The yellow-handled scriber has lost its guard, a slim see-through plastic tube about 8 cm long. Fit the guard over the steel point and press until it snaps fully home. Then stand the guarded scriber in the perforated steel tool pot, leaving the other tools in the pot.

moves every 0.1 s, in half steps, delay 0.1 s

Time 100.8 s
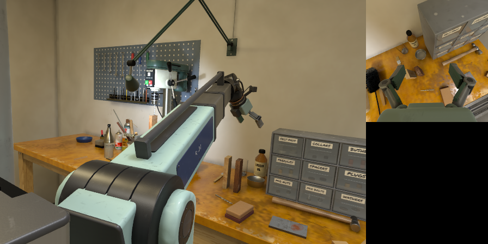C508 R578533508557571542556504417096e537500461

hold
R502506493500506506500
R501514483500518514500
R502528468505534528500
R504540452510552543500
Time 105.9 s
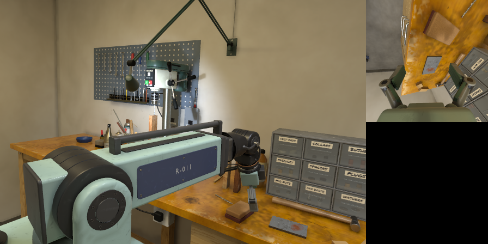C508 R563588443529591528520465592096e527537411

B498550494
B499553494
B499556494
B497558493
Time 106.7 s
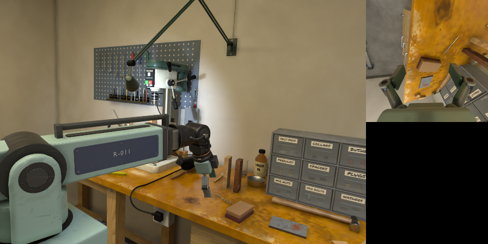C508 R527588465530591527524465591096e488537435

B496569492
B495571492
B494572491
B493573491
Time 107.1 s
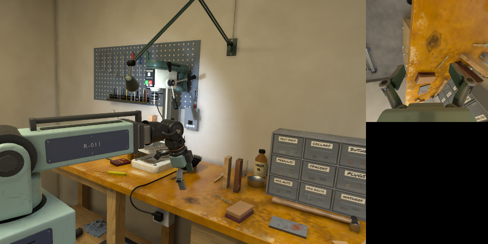C508 R504588478531591526526465590096e465537449

B493575491
B493576491
B492576491
B491576490
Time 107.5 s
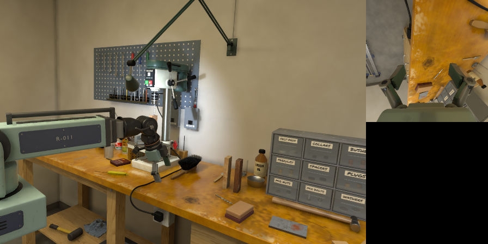C508 R480588493532591525529465589096e439537465

B491577490
B490577491
B489577491
B490576491
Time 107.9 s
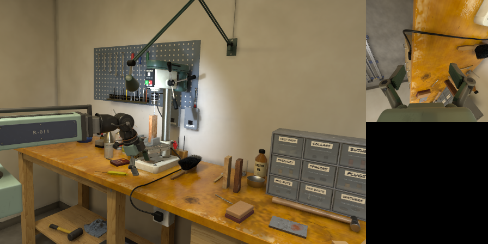C508 R455588507532591524531465588096e413537480

B489576491
B488575491
B488574490
B488573491
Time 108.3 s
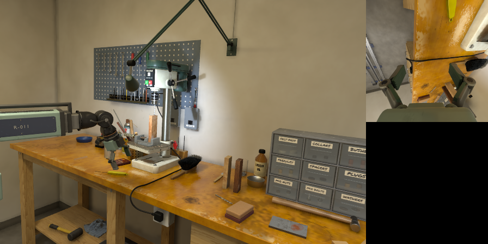C508 R430587522533591524534465588096e388537496

B487572491
B487571491
B487569491
B486567492
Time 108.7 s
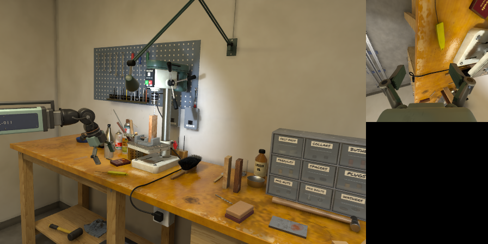C508 R406588535534591523536465587096e363537510

B486565492
B487563492
B487561493
B487558493
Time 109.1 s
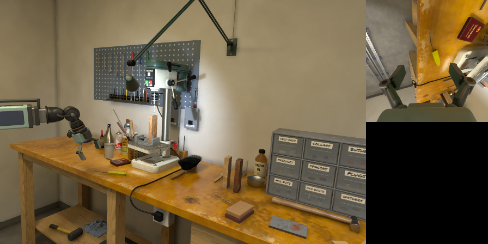C508 R385588548534591522538465586096e341537523

B487555493
B488553493
B488550494
B488547494
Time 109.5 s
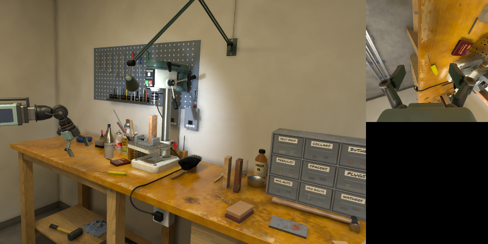C508 R366588558535591521540465585096e323537534

B489544494
B490541495
B490538496
B491535496
